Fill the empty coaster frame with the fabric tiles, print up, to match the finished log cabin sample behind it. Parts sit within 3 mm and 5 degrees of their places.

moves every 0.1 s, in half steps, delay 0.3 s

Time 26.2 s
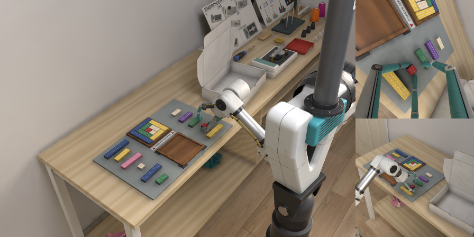C539 R512766570458583538528472592039t500475699i523513700m478513700e591746478

Rt500505500i496497500m504497500
Rt500505500i495498500m504498500
Ri495498500m504498500
R499496496t500501499i498499499m503498499
R499492496
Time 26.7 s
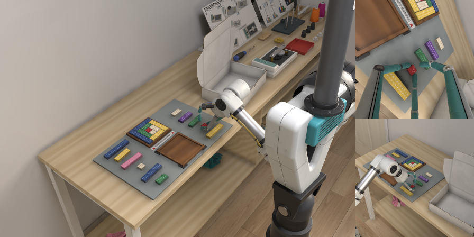C539 R512766571458583538528472592029t500480699i518510700m482511700e591746478

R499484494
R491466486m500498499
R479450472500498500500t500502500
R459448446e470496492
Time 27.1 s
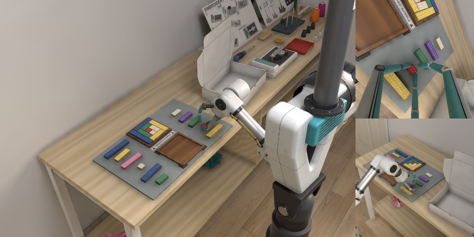C539 R511766570459583538528472592025t500480699i515509699m483511700e591746478

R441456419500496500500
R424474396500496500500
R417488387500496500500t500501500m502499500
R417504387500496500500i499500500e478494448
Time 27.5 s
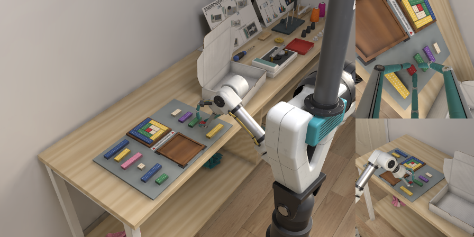C539 R507758564458583538528472592025t500481699i515509699m482510699e586745477

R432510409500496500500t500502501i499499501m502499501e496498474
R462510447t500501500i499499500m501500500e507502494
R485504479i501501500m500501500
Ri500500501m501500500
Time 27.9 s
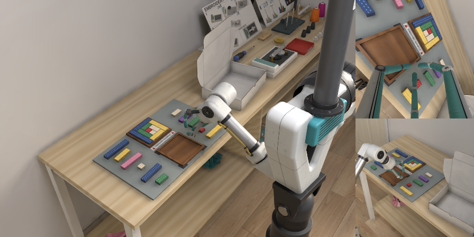C539 R494756548457583537526472593023t500482699i515509699m484509699e581744469

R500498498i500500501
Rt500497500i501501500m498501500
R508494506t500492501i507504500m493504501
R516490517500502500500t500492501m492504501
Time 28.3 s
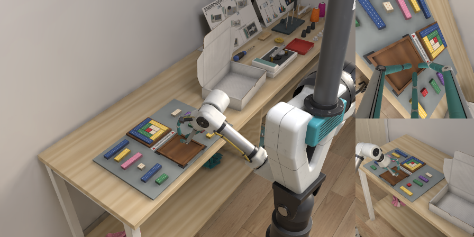C539 R489758541457583536524472593021t500483699i515509700m485509699e582744468

R534488542m495503500
R554490568500504500500t500498500i502501500
R571496589502504500500
R577504596502506500500e536506551
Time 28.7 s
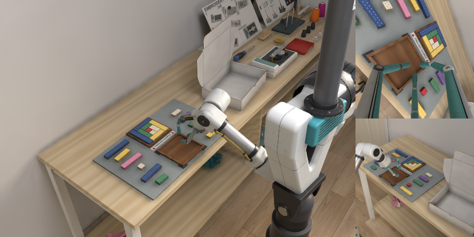C539 R491757543457583536525472593036t500476700i521512700m479512700e582745470

R565516580e538506543
R548530557500504500500e537504527
R527530531
hold
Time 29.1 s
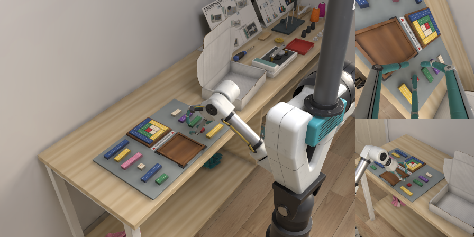C539 R503757559458583538527472592038t500474700i522513700m478513699e588746478

R502504502
hold
hold
R500504498
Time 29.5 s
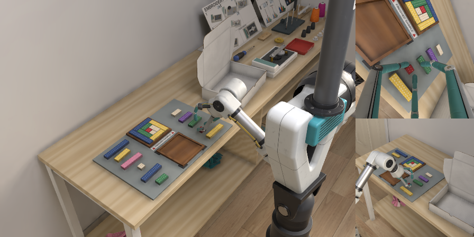C539 R508762565459583538528472592039t500474700i522513700m478513699e591746479

R500512500
R500518500
R500518500
R500514498
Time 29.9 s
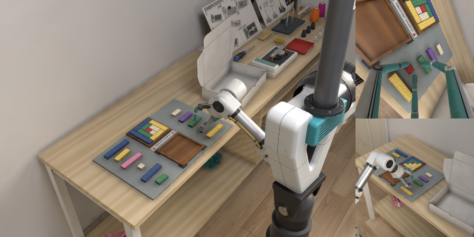C539 R508762565459583538528472592039t500474700i522513700m478513699e591746479

R500508498
hold
hold
hold
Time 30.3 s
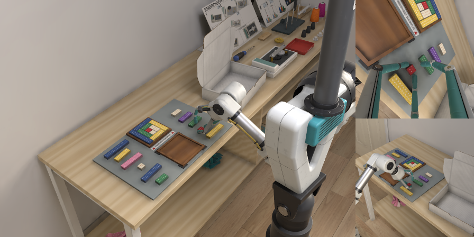C539 R508766565459583538528472592039t500474700i522513700m478513699e592746478

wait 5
Rt500506500i495497500m504498500
hold
Rt500506500i495497500m504498500
R502498498t500505500i496498500m504497500
Ri497498500m504497500
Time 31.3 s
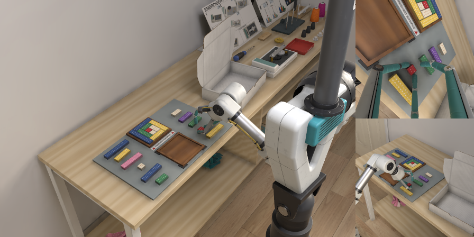C539 R508766565459583538528472592030t500479700i519511700m481511699e593746478

Rt500503499i497499499m502498499
hold
hold
Rt500501499
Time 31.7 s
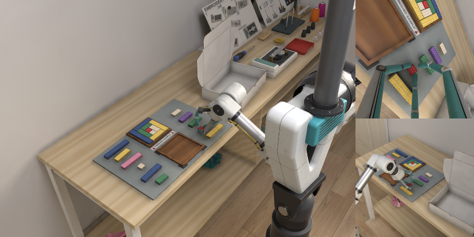C539 R508766565459583538528472592024t500482700i514508700m483511700e593746477

hold
hold
hold
R500492498
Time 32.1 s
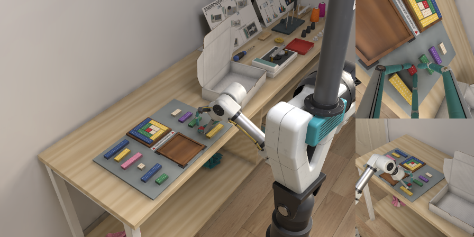C539 R508766565459583538528472592024t500482699i513508699m482511699e593746477

R499484496
R491466488
R482450475
R465446453500498500500
R448456432500496500500
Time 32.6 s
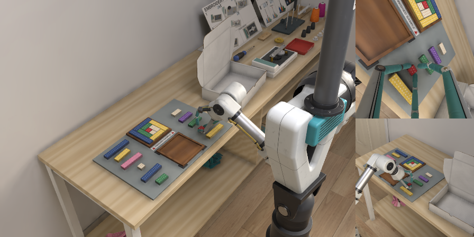C539 R508765565459583538528472592024t500482699i513508699m482511699e592746478

R436472414500494500500
R430488407e469494462
R430506407500496500500e479496460
R434518414500496500500
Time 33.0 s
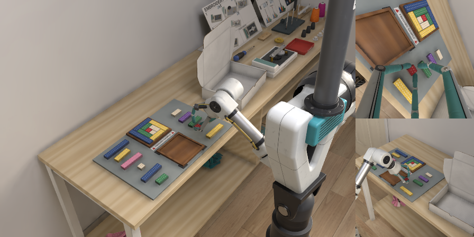C539 R501757556458583537527472592024t500482699i513508699m482511699e585745474

R448534432500496500500
R465542453500496500500
R484534473
hold
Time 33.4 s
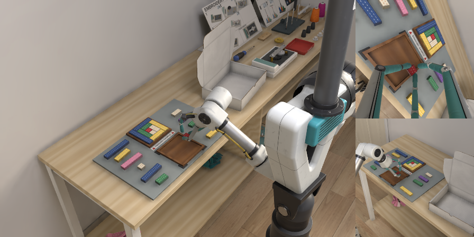C539 R489758541457583536525472593024t500482699i513508699m482511699e581744467

hold
hold
hold
R497502497503500497500
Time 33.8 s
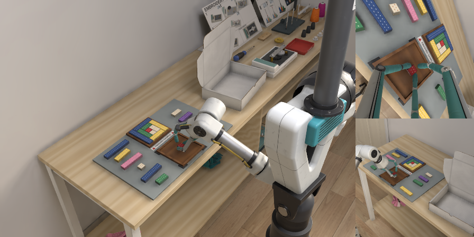C539 R485764536457583536524472593024t500482699i513508699m482511699e583745465

R495506495505500495500
R495506495505500495500
R497506497
hold
R500502498
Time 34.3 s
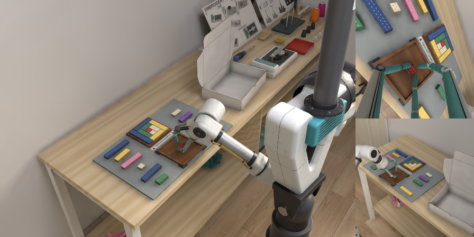C539 R485764536458583537523470593024t500482699i513508699m482511699e582745465

hold
hold
hold
Rt500501500
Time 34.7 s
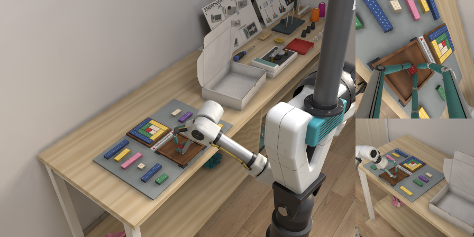C539 R485765536459583538523469592024t500482699i513508699m482511699e583745465

R499496496m501499500
R499492496t500499500m499500500
R500490498t500499500i501501500m499501500
R500484498t500498500i502501500m498501500
R499476496t500497500i503502500m498501500
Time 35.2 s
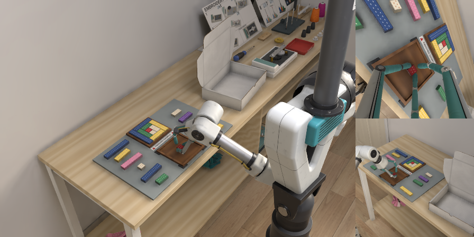C539 R485765536459583538523469592024t500482699i513508699m482512699e583745465

R487466489t500494500i507504500m496502500e481496508
R469460478i507503500m497501500e477494526
R438464461500500502500m499500500e466492530
R412472444501500504500e456488534
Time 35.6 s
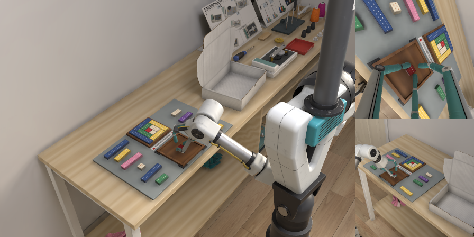C539 R485762536459583538523469592030t500478699i516510699m480513700e581744465

R390484430499500506500i501501501e445484529
R378492423e441480538
R378502423499500506500e442476544
R390512428e445476539
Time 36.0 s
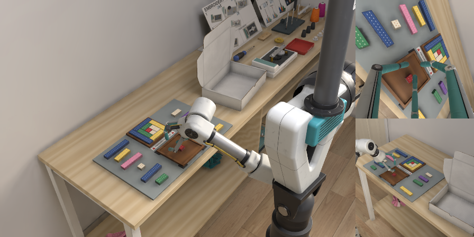C539 R473757529458582538523469592039t500474699i522512699m478514700e573742471

R416524443499500504500e462482523
R442530460e477488517
R470522478e493496514
R488510490498498502500
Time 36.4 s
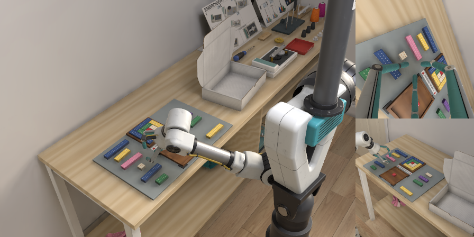C539 R454757518456581539524469592039t500474699i523513700m478513700e565739476

hold
hold
hold
R500506498
